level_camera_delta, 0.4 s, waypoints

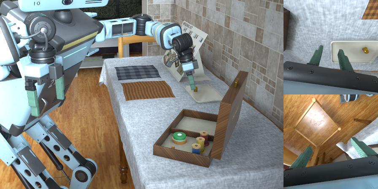R -260 377 878, 0 100 0, 34 0 94, 110. L 232 561 1505, 26 96 -2, 8 0 100, 43. Base. Camera 658, 0 37 93, 100 1 0

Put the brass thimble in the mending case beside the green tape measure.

R500500500500500500500 L538521649500459500496 B500500500
